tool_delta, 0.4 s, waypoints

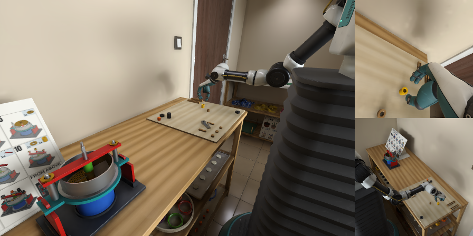R 183 347 1095, 0 100 0, -66 0 75, 35, tips 15 22 124, 24 72 125, 7 72 125, -10 40 66, -22 39 59. Base. Camera 425, 1 41 91, 100 -2 0

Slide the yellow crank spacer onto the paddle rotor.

R499501539500500500501t500500500i500499500r500500500l501500499 B500500500
